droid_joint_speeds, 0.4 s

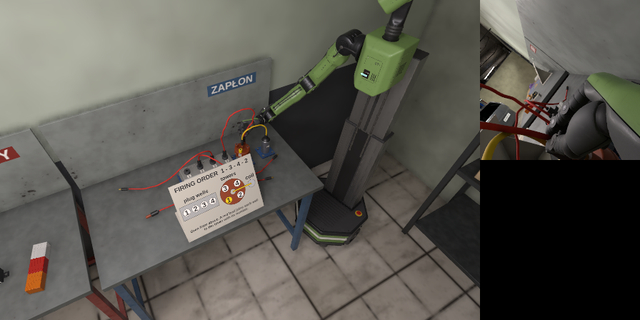R joints -1 29 58 27 117, 537 -392 182, 82 57 -9, 57 -82 -2, 3, tips 17 35 126, 25 51 126, 7 54 126, -10 43 55. Torso joints 937. Base. Camera 1348 534 1348, -43 -51 -75, -76 65 -1

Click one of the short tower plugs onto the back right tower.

[0.01, 0.00, -0.03, 0.03, -0.01, 1.00, 0.000, 0.000, 0.000, 0.000, 0.000, 0.000, 0.000, 0.000, 0.000, 0.000, 0.000, 0.000, 0.000, 0.000, 0.000, 0.000]
